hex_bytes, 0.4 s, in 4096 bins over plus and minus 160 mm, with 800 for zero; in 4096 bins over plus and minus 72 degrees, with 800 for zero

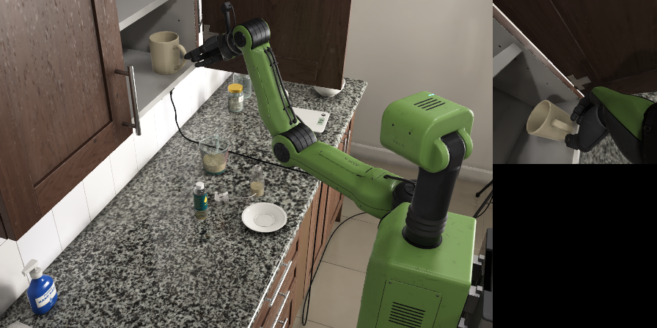R -139 601 1352, -90 42 9, 25 34 90, 27, tips 15 26 124, 21 68 125, 4 69 125, -12 69 122. Camera 1202, 0 57 82, 100 -1 0

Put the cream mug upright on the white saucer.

86083B89880C7FA7FAB5980180080080080A800800805806800800800
